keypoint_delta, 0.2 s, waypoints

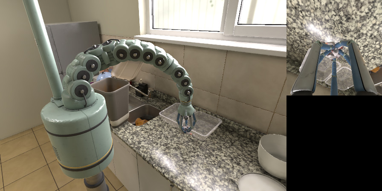R 236 672 830, 9 100 1, -39 2 92, 5, tips 0 -6 191, 12 -4 191, 6 8 191, -5 7 191, -12 -4 192. Camera 790, -2 45 89, 100 5 0

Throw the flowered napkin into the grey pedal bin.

R488475509494500502498500494t500508496i486504495m492490495r507490496l514505495
